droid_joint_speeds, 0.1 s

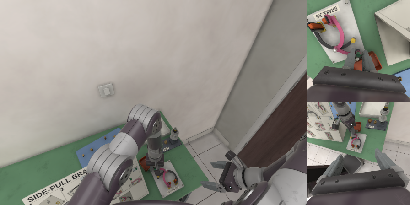R joints 53 0 49 124 63 44 15, 266 -234 254, 36 55 -75, 79 -61 -8, 94. L joints -30 67 3 102 10 13 17, 368 -2 49, -9 1 -100, 5 100 0, 25. Torso joints 829. Base. Camera 24 -1 909, 72 1 -70, 1 -100 0

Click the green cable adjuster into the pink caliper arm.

[-0.01, -0.01, 0.00, 0.01, 0.01, 0.00, 0.00, 0.00, 0.01, 0.01, -0.01, -0.01, -0.02, 0.02, 0.01, 1.00, 0.000, 0.000, 0.000, 0.00]
